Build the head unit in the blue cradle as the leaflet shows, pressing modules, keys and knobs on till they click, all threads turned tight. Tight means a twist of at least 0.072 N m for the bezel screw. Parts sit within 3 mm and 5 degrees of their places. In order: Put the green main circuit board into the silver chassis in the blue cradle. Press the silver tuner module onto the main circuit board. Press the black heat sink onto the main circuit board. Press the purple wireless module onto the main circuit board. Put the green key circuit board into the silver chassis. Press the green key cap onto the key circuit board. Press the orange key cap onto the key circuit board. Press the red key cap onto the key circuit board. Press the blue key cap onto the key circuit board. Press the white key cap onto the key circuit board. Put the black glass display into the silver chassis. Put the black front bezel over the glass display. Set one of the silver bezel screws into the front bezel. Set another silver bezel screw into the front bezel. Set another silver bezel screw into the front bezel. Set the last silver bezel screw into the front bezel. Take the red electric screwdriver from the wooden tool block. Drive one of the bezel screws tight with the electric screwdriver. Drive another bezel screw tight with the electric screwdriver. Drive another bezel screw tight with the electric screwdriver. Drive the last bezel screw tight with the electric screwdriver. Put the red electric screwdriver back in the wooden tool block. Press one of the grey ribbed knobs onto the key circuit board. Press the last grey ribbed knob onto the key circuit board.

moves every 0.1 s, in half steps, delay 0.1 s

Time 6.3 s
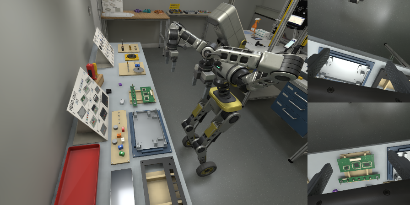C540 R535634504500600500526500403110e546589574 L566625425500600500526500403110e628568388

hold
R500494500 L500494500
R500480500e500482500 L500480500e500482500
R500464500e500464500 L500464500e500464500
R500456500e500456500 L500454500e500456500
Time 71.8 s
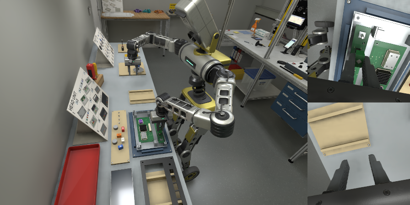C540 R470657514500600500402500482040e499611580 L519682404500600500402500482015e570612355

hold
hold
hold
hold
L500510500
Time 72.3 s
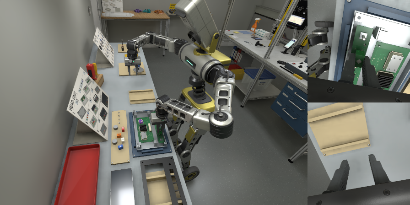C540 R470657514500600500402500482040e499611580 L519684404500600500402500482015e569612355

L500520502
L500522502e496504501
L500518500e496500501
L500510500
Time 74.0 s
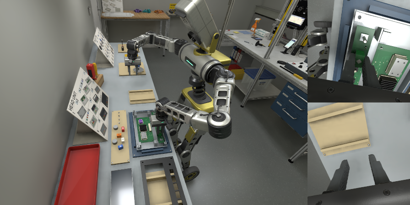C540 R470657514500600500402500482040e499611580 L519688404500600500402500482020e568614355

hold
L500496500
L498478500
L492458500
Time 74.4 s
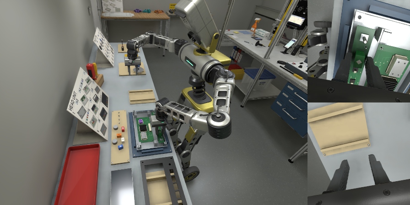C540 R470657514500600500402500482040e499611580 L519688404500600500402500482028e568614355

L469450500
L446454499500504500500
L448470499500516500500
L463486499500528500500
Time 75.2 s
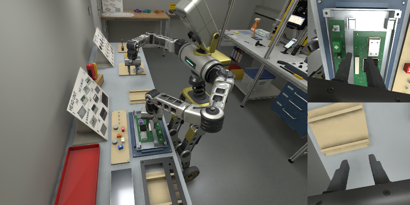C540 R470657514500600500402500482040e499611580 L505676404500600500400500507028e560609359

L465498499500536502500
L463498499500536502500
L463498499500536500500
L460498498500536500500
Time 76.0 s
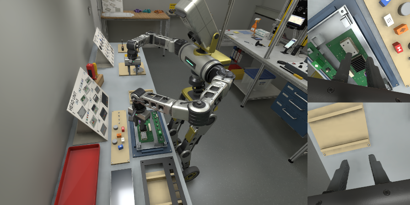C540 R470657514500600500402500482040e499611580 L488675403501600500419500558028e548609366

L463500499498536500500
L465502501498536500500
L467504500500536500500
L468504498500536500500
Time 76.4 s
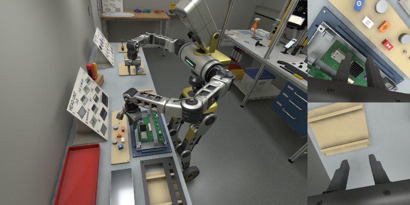C540 R470657514500600500402500482040e499611580 L479675403500600500438500579028e543610371

L472502497500536502500
L475502498500536502500e484496517
L475504500500536500500
L473506501500534500500
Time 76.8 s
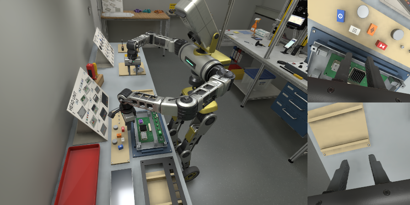C540 R470657514500600500402500482040e499611580 L473676403500600500462500593028e539610375

L454516499500522502500
L437526497499510502500
L450534498498504500500
L471534499
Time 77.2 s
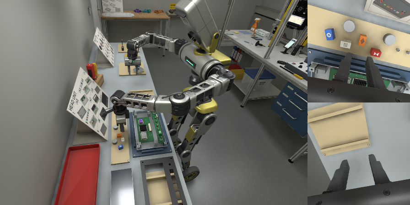C540 R470657514500600500402500482040e499611580 L463679402500600500479500598028e532613384

L487522499
hold
hold
hold
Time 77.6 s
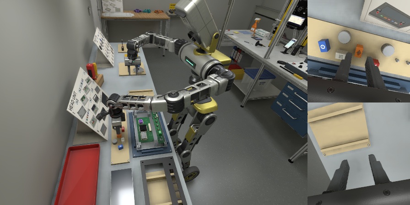C540 R470657514500600500402500482040e499611580 L459684402500600500480500598028e529616390

L500512500500498500497
L500526500
L500534502
L500536502
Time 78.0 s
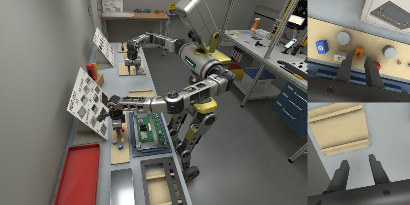C540 R470657514500600500402500482040e499611580 L459688402500600500479500598025e529618390

L502536500
L500530498
L500518500
hold
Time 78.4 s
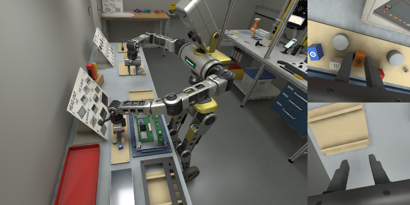C540 R470657514500600500402500482040e499611580 L459695402500600500479500598025e529622392

hold
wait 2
L500500500500500500475
hold
hold
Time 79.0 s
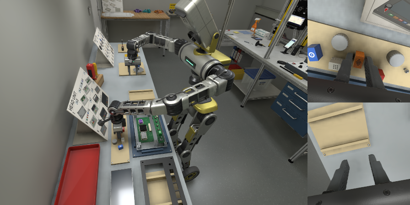C540 R470657514500600500402500482040e499611580 L459695402500600500479500598014e529622393

hold
L502488500
L504466501
L521450503e514464459
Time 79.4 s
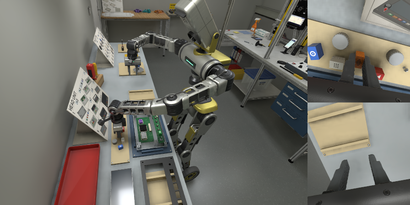C540 R470657514500600500402500482040e499611580 L460693402500600500479500598015e529622392

L550446508500498500500e533458434
L558456508502490500500e535468437
L543474506502476500500
L530488505501466498500
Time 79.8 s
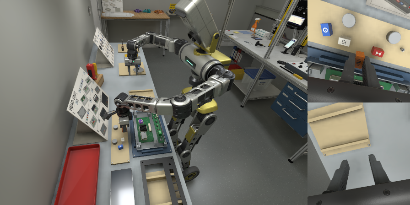C540 R471657514500600500402500482040e499611580 L469683404499600500473500596015e535614380

L526492506500464498500
L528490505500464500500
L530490505500464500500
L530490505500464500500
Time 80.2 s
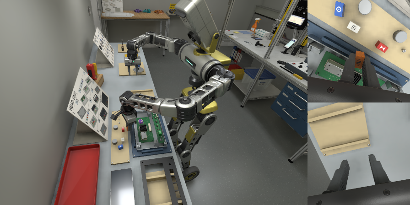C540 R470657514500600500402500482040e499611580 L475681405499600500448500585015e539613375

L533490506500464500500
L537490507502464500500e523490478
L541492506501464498500e520486480
L543492506500462498500
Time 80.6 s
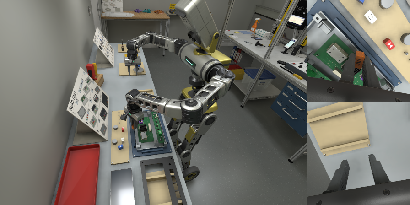C540 R470657514500600500402500482040e499611580 L483678406499600500426499568015e544611370

L545492507500462500500
L545492507500464500500
L543492507500464498500
L541492506500464498500
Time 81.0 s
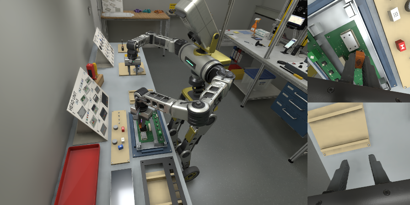C540 R470657514500600500402500482040e499611580 L494676408500600500409500541015e550609365

L539494507500464500500
L534496506502464500500
L532498504502464500500
L530500505500464500500
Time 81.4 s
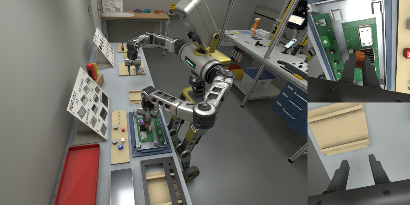C540 R470657514500600500402500482040e499611580 L501675409499600500402499518015e554609362

L528500505500464498500
L528500505500464498500e511492493
L528500505500466500500e515496492
L537508507500476500500e520504489
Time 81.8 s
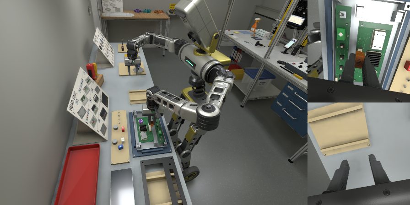C540 R470657514500600500402500482040e499611580 L508675411500600500401500487015e558608360

L554522509e526512487
L550534508500498500500e524512488
L526538504e508516498
L507530502
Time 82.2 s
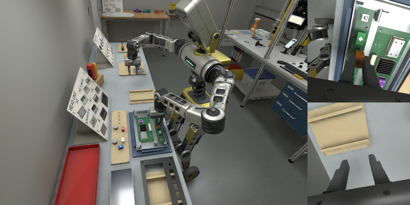C540 R470657514500600500402500482040e499611580 L517681412499600500402499482015e562610358

hold
L500502500
hold
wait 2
L500510498
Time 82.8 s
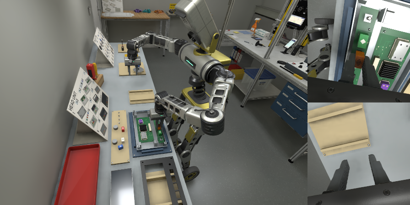C540 R470657514500600500402500482040e499611580 L517684412500600500402500482015e562612358

L500520498500498500500
L500522500
L500518500
L500512500
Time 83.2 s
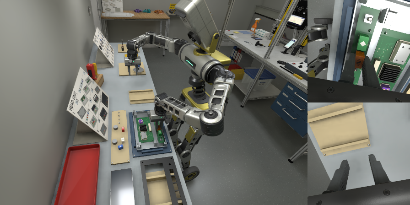C540 R470657514500600500402500482040e499611580 L517687412500600500402500481015e562614358

hold
hold
L500512500
L502518500
L500518500
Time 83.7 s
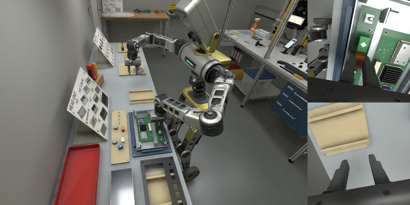C540 R471657514500600500402500482040e499611580 L517688412500600500402500482015e562615358

hold
L500512500
L500506500
L500504500
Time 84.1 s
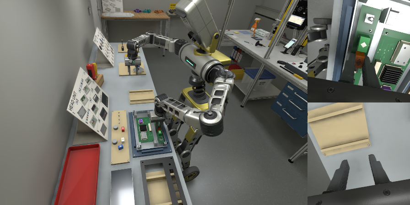C540 R471657514500600500402500482040e499611580 L517688412500600500402500482015e562615358

hold
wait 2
L500504500500500500513
hold
hold
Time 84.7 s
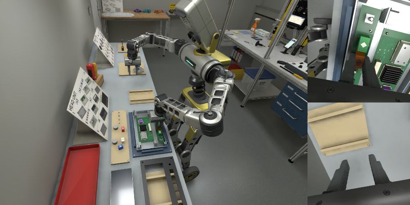C540 R470657514500600500402500482040e499611580 L517688412500600500402500482017e562615358

hold
L500496500
L500478500
L494458500
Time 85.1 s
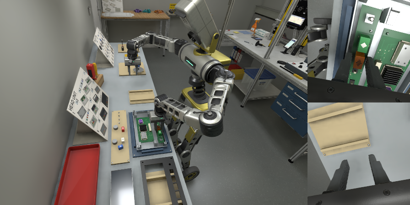C540 R470657514500600500402500482040e499611580 L517688412500600500402500482028e562615358

L467452500
L439456503
L417468505e446484530
L406482504e438486539
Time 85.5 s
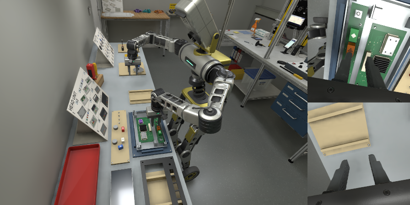C540 R470657514500600500402500482040e499611580 L510679412500600500402500482028e558611360

L398492506
L396498506
L396502504
L400508503
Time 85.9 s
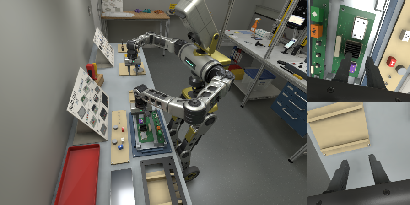C540 R470657514500600500402500482040e499611580 L485676413500600500402500482028e541610373

L406518504500502502500
L417528505
L441534503
L467534500
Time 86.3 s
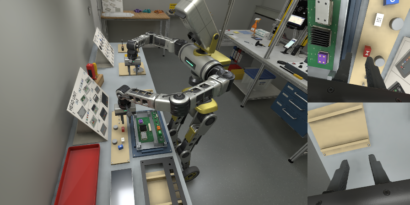C540 R470657514500600500402500482040e499611580 L466681414501600501402501482028e530615387

L487522499
hold
hold
Re503492503 L500514500500498500500
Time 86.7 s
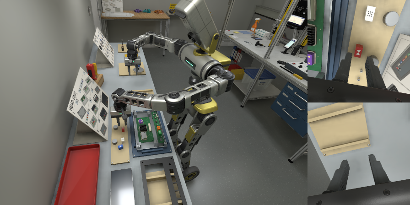C540 R470657514500600500402500482040e499611580 L463684414500600500402500483028e530617388

L500526502
L500534502
L500538500
L500536500
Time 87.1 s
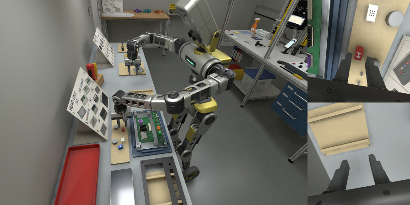C540 R470657514500600500402500482040e499610580 L463690415500600500402500482028e529619390

L500530500
L500518500
hold
hold
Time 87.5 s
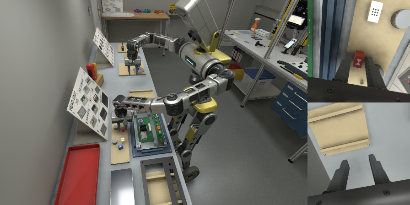C540 R470657514500600500402500482040e499610580 L463695415500600500402500482028e529622392

hold
hold
L500500500500500500472
hold
hold
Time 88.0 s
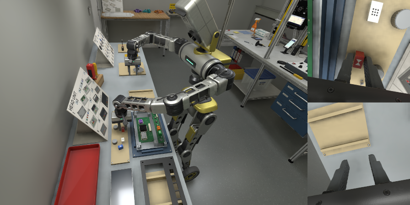C540 R470657514500600500402500482040e499610580 L463695415500600500402500482015e529622392

hold
L502488501
L506466500
L525450502
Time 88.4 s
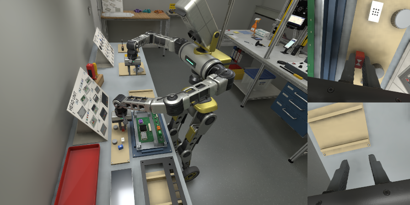C540 R470657514500600500402500482040e499610580 L464692415500600500402500482015e530620390

L555446504
L578450507e537466435
L591460510500500498500e544468437
L600470511e547474442
